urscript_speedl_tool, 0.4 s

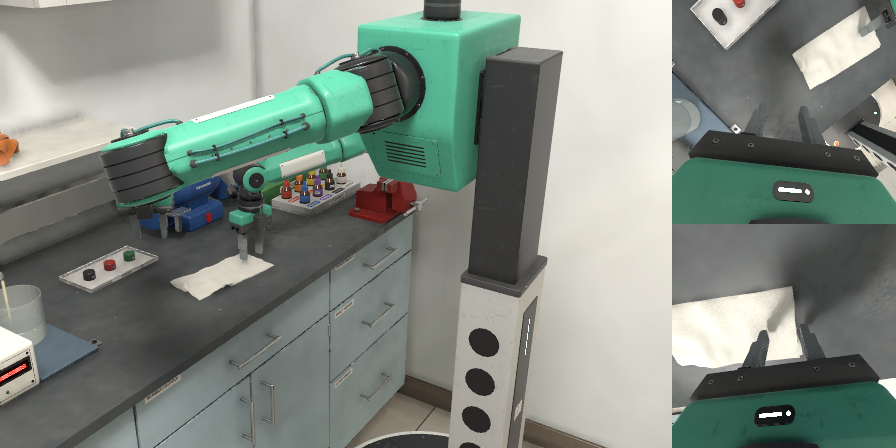R -217 803 1686, -2 100 -3, 63 4 78, 46. L -399 628 1417, -5 94 34, 99 0 13, 45. Base. Camera 832, 0 39 92, 100 -1 0

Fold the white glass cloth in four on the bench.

speedl(in_tool([0.000, 0.004, 0.036, 0.00, 0.00, 0.00]), a=5) # right
rq_move(148) # right
speedl(in_tool([0.000, 0.000, 0.000, 0.00, 0.00, 0.00]), a=5) # left
rq_move(151) # left
set_base([0.000, 0.000, 0.000])
